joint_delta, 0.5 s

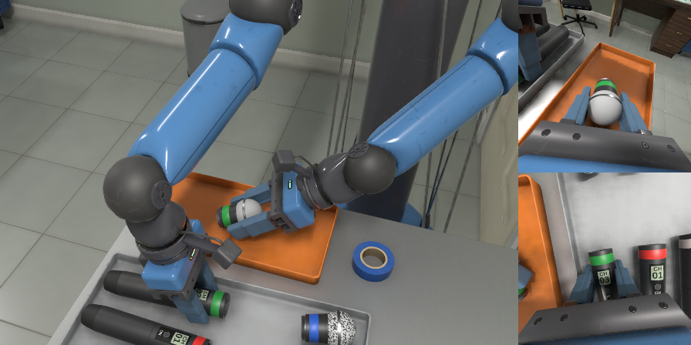R joints 18 20 62 14 -85 74, 527 -303 20, 2 26 -97, 100 -7 0, 35. L joints -49 16 50 68 -30 95, 371 -281 27, 11 -84 -53, -99 -13 0, 47. Torso joints 786. Camera 882 -159 645, -70 -12 -70, -17 98 0

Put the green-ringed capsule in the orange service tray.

R500501497500502499512 L499501498501501499519
